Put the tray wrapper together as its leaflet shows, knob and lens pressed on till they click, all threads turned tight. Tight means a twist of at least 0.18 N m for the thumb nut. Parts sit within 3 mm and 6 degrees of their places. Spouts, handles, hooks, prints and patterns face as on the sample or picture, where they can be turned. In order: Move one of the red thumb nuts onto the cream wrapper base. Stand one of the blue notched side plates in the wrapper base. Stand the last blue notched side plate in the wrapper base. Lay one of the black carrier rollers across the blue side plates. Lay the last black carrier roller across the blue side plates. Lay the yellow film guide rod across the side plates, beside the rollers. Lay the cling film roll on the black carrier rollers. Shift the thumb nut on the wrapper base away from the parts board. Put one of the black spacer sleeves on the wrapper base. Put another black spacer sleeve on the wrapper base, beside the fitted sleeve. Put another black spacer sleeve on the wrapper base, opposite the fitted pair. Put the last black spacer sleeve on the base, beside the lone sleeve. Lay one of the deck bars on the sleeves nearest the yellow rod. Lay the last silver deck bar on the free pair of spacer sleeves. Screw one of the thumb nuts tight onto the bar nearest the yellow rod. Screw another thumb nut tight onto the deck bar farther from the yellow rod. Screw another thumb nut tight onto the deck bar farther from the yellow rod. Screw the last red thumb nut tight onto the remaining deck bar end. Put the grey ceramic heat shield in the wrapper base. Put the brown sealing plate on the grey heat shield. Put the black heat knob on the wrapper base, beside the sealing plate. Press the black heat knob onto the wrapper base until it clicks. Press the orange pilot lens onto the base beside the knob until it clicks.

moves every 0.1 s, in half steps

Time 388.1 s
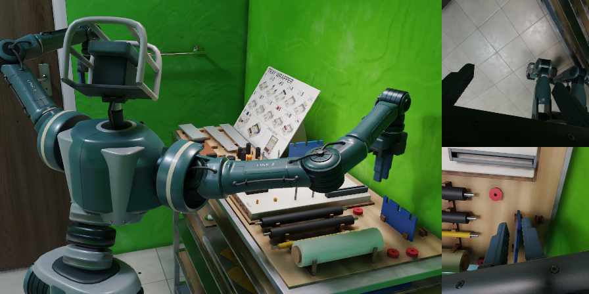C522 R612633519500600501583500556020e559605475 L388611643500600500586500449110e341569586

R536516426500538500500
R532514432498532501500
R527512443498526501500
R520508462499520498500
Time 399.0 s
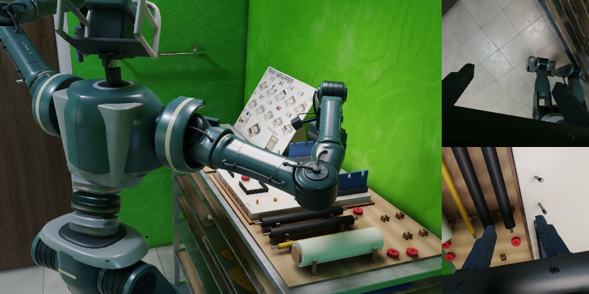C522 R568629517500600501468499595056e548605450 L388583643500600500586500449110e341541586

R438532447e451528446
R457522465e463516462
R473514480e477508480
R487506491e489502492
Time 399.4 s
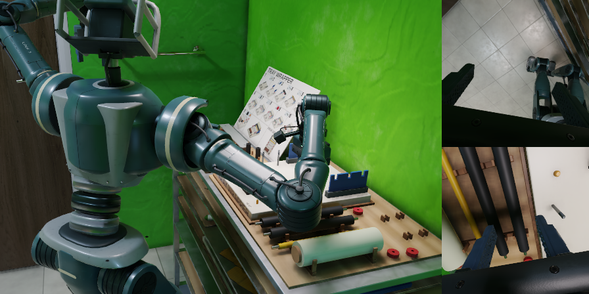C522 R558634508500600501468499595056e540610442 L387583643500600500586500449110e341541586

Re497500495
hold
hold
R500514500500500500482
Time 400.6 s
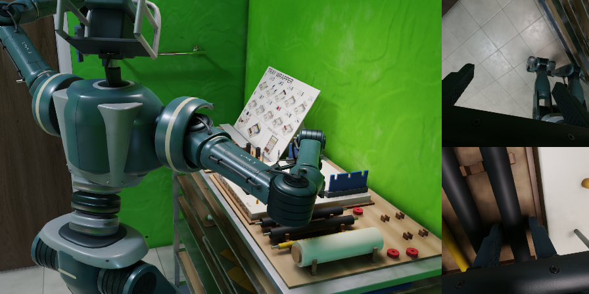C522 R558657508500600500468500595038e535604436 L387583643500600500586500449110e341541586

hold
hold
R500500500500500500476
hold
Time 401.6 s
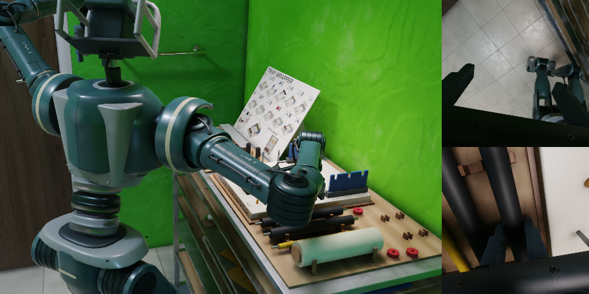C522 R558657507500600500468500595025e535603436 L388583643500600500586500449110e341541586

R498484501
R499464503
R503432505500502500500
R505408506500506500500
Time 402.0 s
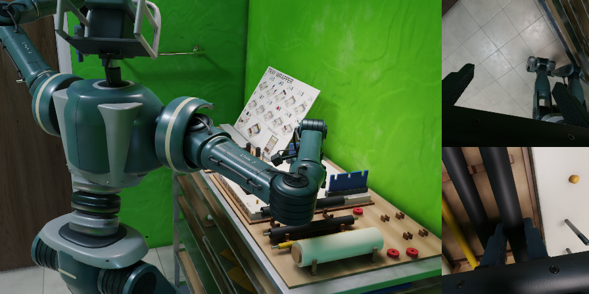C522 R558647508500600500470500595025e536603437 L387583643500600500586500449110e341541586

R512396516500512500500
R515400528500520500500
R524424542500528500500
R530452550500536500500
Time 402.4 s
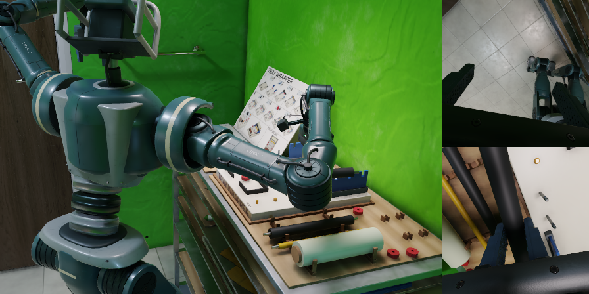C522 R562628515500600501487499599025e544599445 L387583643500600500586500449110e341541586

R532480554498538501500
R532496555500538500500
R534502555499540498500
R533502553499538498500
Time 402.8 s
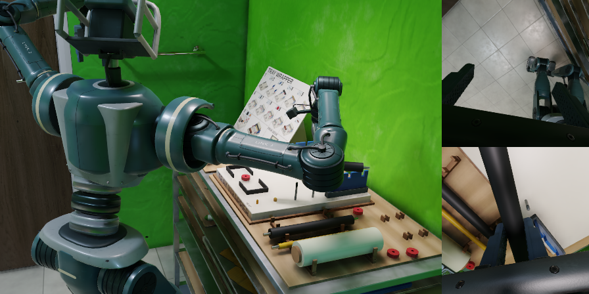C522 R570627527500600499517501599025e553595456 L388583643500600500586500449110e341541585

R532502555502538499500
R532502555502538499500
R532502554502538499500
R532502554500538500500
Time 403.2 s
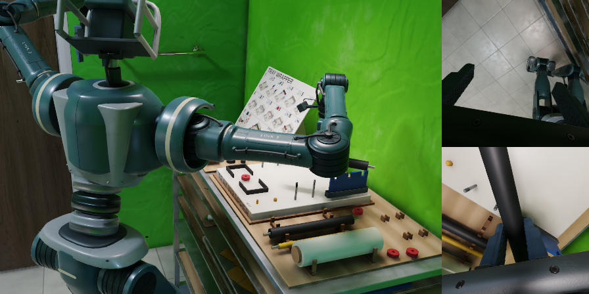C522 R577627539500600500544500590025e558592467 L388583643500600500586500449110e341541585

R532502554500538500500e516482552
R532502555500538500500
R532500554501538497500
R532502554501538497500
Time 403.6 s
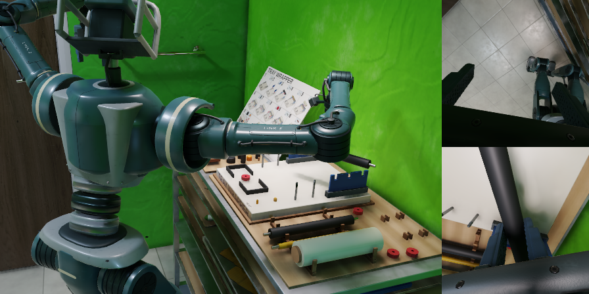C522 R584628551500600500568500573025e562589479 L388583643500600500586500449110e341541585

R532502554502538499500
R532502554500538500500
R532502555500540500500
R532504554500538500500
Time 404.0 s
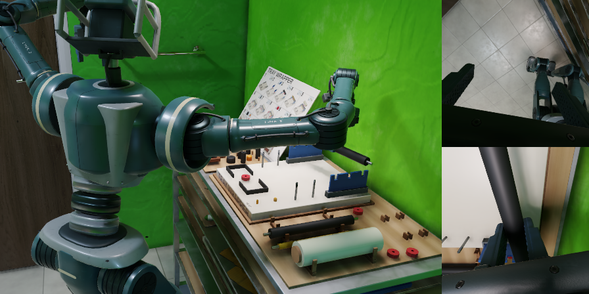C522 R591629563500600500587500550025e563587493 L388583643500600500586500449110e341541585

R529508548502534499500
R523512540501528497500
R515516528499520498500
R509518515500510500500
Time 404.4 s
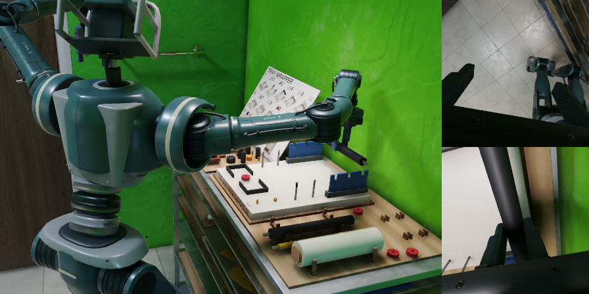C522 R595632570500600500595500532025e563587503 L387583643500600500586500449110e341541585

R505510506
hold
R500498500500500500500
hold
hold
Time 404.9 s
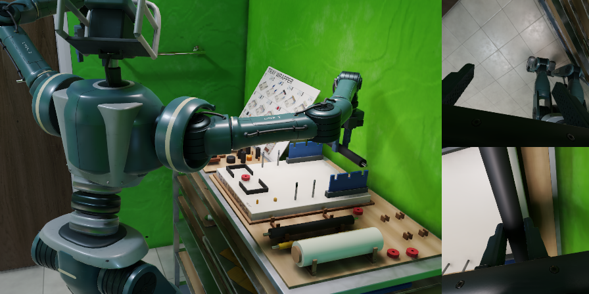C522 R596633571500600500595500532025e563587504 L387583643500600500586500449110e341541586

R499504498
R499508498
R499510498
R499510498
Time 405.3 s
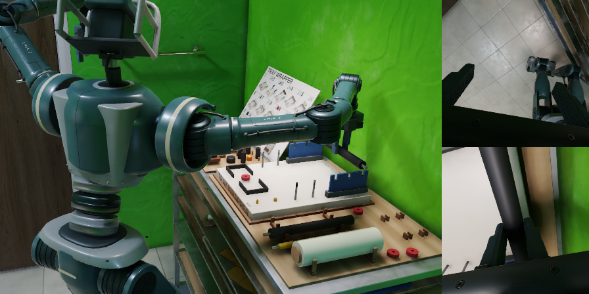C522 R596635570500600500595500532025e563588504 L388583643500600500586500449110e341541586

R500510500
R500510500
R500510500
R500510500
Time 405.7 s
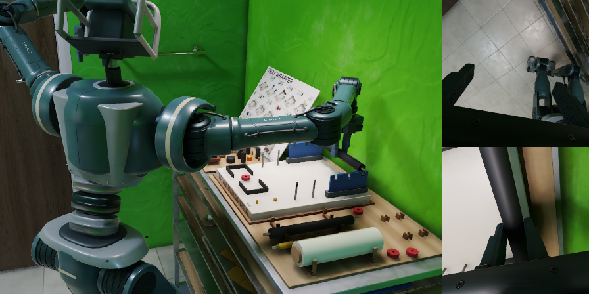C522 R596637570500600500595500532025e563589503 L388583643500600500586500449110e341541586

R500510500
R500510500
R500510500
R500510500
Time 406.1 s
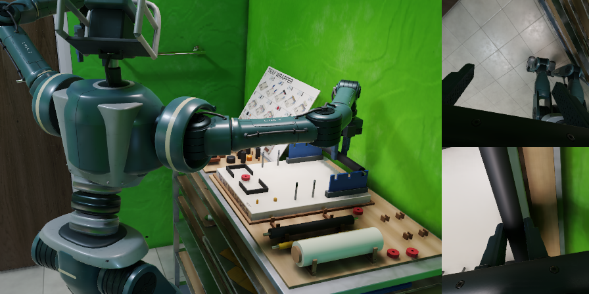C522 R596639570500600500595500532025e563590503 L388583643500600500586500449110e341541586

R500510500
R498508501
R498504501
hold
hold
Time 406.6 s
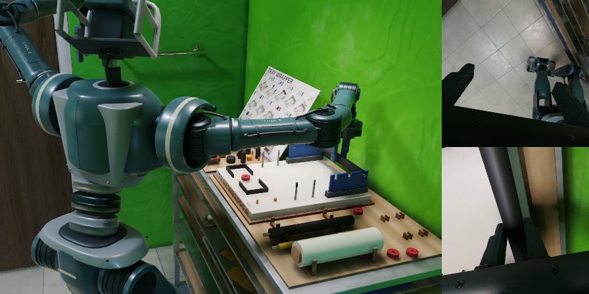C522 R596641570500600500595500532025e563590503 L388583643500600500586500449110e341541586

R500500500500500500510
R500500500500500500508
hold
hold
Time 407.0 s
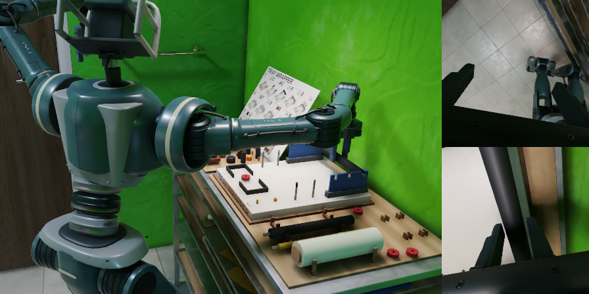C522 R596641570500600500595500532033e563590503 L387583643500600500586500449110e341541586

hold
hold
R500486500e498486501
R499468498500502500500
R497442493500504500500
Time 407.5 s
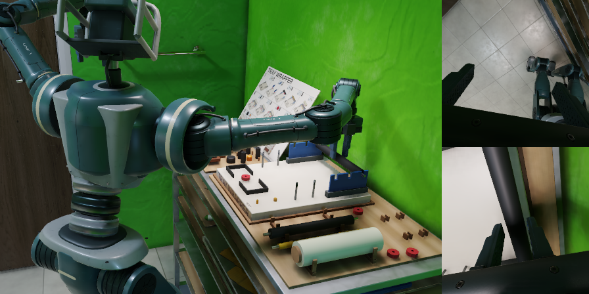C522 R596638570500600500595500531033e563588503 L387583643500600500586500449110e341542585

R493430485500510500500
R486448465500520500500
R477478447500530500523
R473498438500536500500
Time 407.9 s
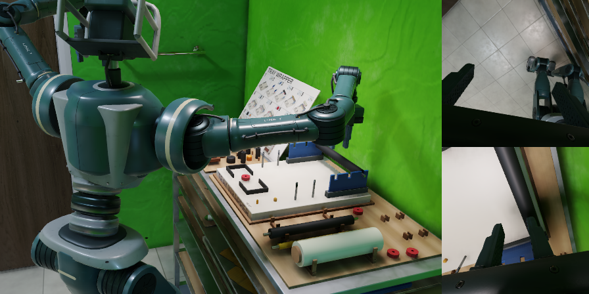C522 R592627562500600500599500514037e563586496 L387583643500600500586500449110e341542585

R473504438500538500500
R473506438500538500500
R471506438499538503500
R471508438499538503500
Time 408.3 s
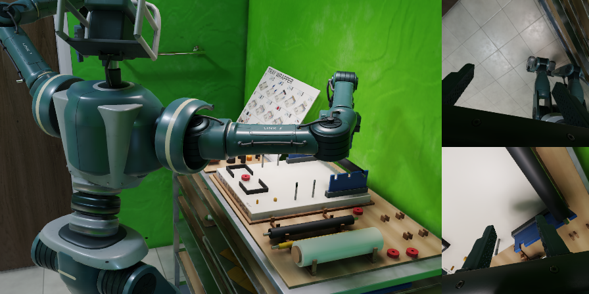C522 R586628548500600500599500485056e562589481 L387583643500600500586500449110e341542585

R473508438500536500500
R473508438500536500500
R473506438498536501500
R472506440499536503500
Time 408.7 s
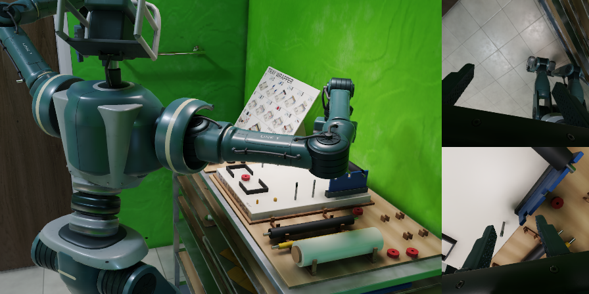C522 R580630535501600500591499459056e558593467 L387583643500600500586500449110e341542585

R472508440501538502500
R473508438500538500500
R473508438498536501500
R474508439498536501500
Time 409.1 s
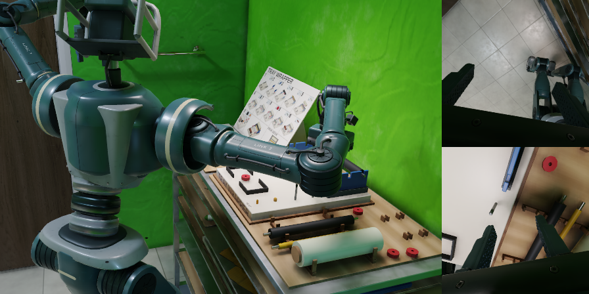C522 R573632521500600500576500435056e551597454 L387583643500600500586500449110e341542585

R474508439500536500500
R473506438500536500500
R471506438499536503500
R471508438499538503500e449506447
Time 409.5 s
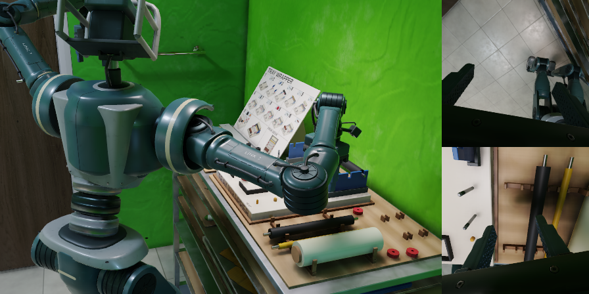C522 R567633508500600500555500417056e542600442 L387583643500600500586500449110e341542585

R473508442500536500500e444490447
R476506447500532500500e448488454
R479504455498526501500e454486462
R486504469500518500500e467488476
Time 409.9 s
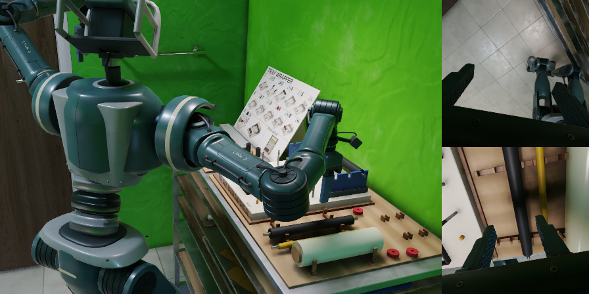C522 R563634498500600500537500407056e531598433 L387583643500600500586500449110e341541586

R493504481500512500500e476486482
R497500493
R499498498
hold
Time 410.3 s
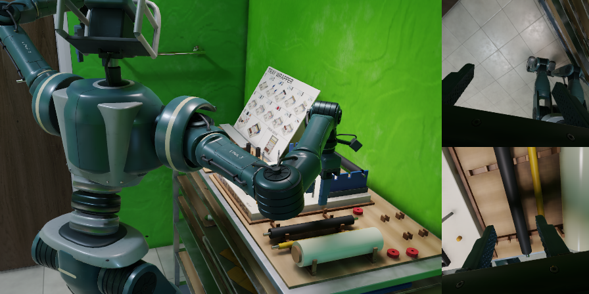C522 R562635495500600500532500405056e528596430 L388583643500600500586500449110e341541586

hold
R500516500500500500482e496490497
R500534500e491480495
R502558499
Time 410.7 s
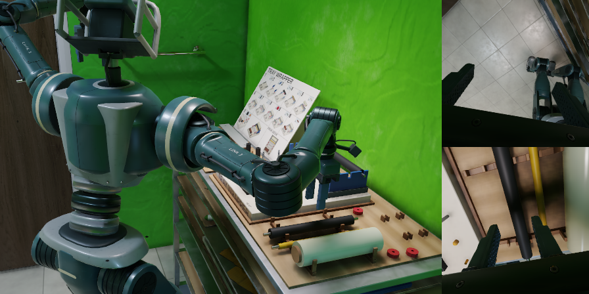C522 R562638495500600500531500405045e527594430 L387583643500600500586500449110e341541586

R502574499
R500572500
R500560500
R500544500
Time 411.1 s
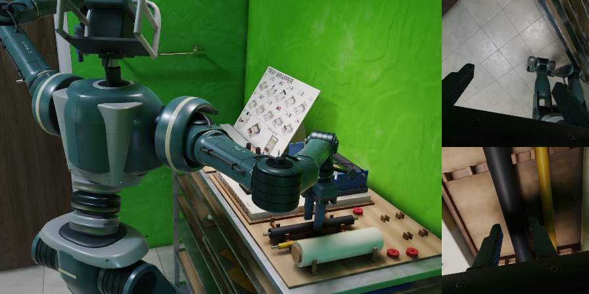C522 R562654495500600500532500405038e526592429 L387583643500600500586500449110e341541586

R500530500
R500514500
hold
hold
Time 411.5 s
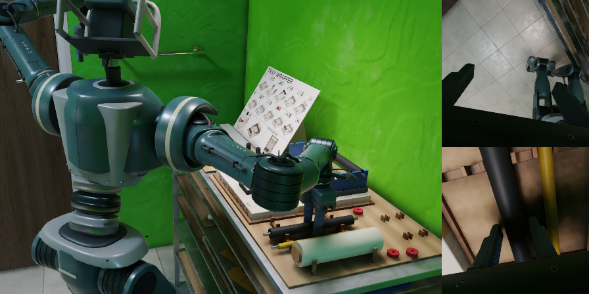C522 R562657495500600500532500405038e526592430 L387583643500600500586500449110e341541586

R500500500500500500476
hold
hold
hold
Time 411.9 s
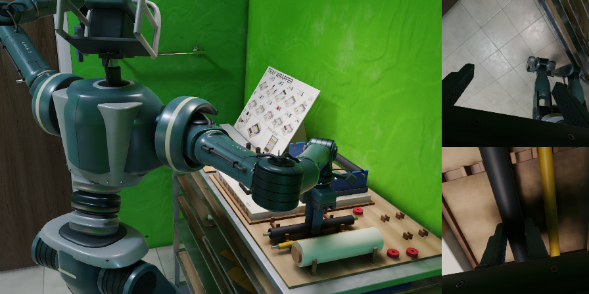C522 R562657495500600500532500405025e526592430 L387583643500600500586500449110e341541586

hold
hold
R500484500e496508497
R501464502
R502436508500496500500
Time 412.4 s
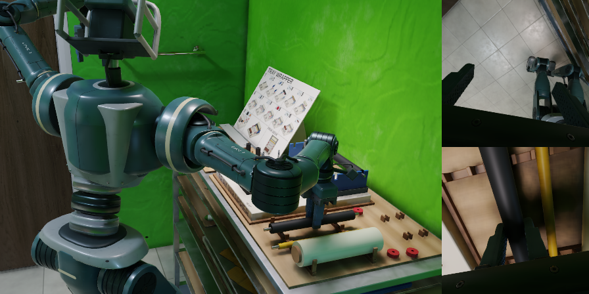C522 R562652495500600500532500405025e526593429 L388583643500600500586500449110e341541585

R504414514500490500500
R509408529500482500500e536508525
R513416542500474500500
R518442553500466500500
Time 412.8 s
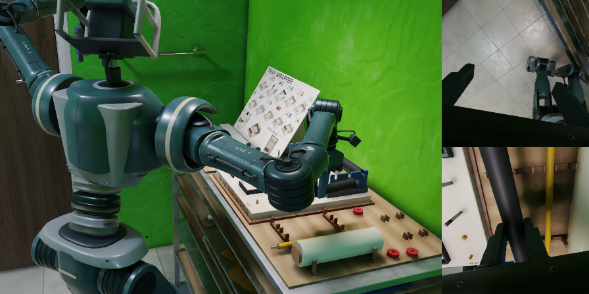C522 R564633503500600500547500412025e533594434 L388583643500600500586500449110e341541585

R519468560500462500500
R520486561500462500500
R520492561500462500500
R520494561500462500500
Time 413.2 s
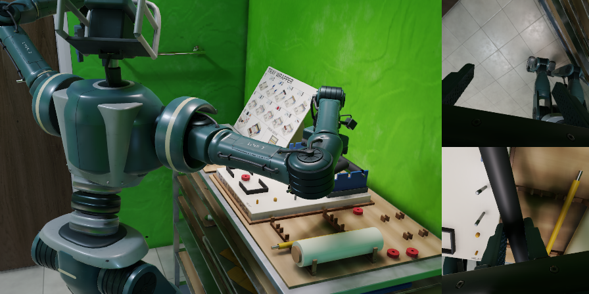C522 R569630516500600500570500429025e545593445 L388583643500600500586500449110e341541586

R520494561500462500500
R519494560500462500500
R517494560502464499500
R517494560502464499500
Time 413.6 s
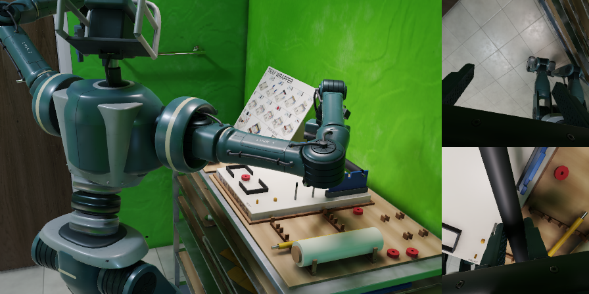C522 R573629529499600500587500451025e553594458 L388583643500600500586500449110e341541586

R520494561500462500500
R520494561500462500500
R520492561502462499500
R519492560501462497500
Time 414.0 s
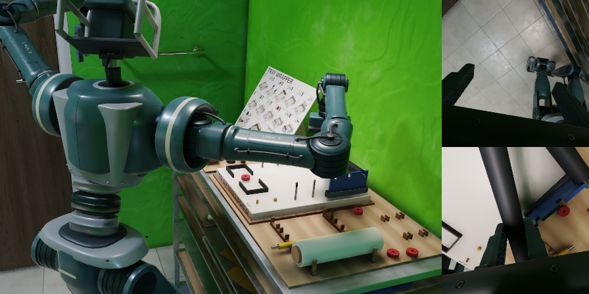C522 R577628542499600500598501479025e560594471 L388583643500600500586500449110e341541585

R519494560499462498500e516494559 Le501500502
R520494561500462500500
R520492561502464499500
R517496560502464499500
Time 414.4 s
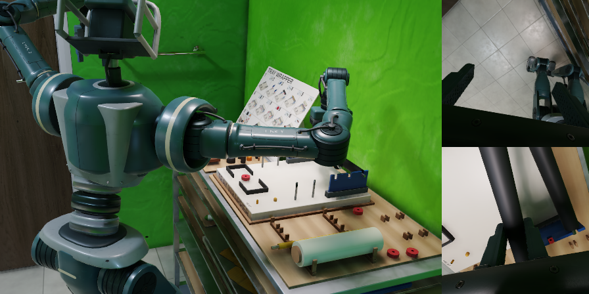C522 R581627554500600500600500504025e563593485 L388583643500600500586500449110e341541586

R518502558500462500500
R516514552500466500500
R514524544502472499500
R508528527502484499500
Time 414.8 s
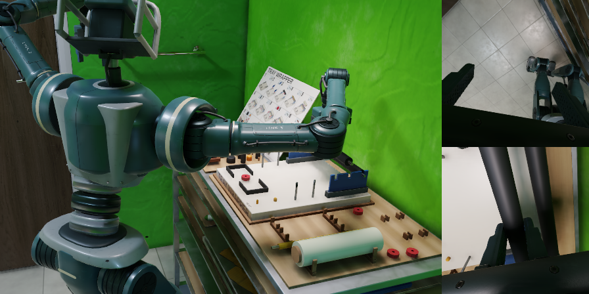C522 R585630566500600500595500530025e564594496 L388583643500600500586500449110e341541586

R503524512500492500500
R502514504
hold
hold
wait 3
